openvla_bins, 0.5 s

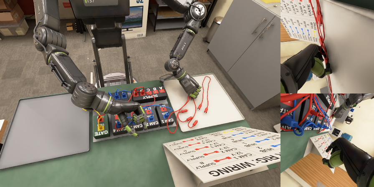R 0 130 469, 54 84 -5, 71 -42 56, 13, tips 15 27 124, 15 67 125, 6 43 74, -10 41 66, -22 39 59. L 322 -11 778, 71 24 66, -23 -80 55, 9, tips 17 -30 106, 18 -65 108, 6 -43 74, -10 -40 66, -21 -40 59. Base. Camera 625, 5 -56 -82

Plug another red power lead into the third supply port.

128 128 128 128 128 128 35 128 128 128 128 128 128 128 128 128 128 128 128 128 128 128 128 128 128 128 129 128 22 128 131 128 128 132 128 128 128 128 128 128 128 128 128 128 128 128 128
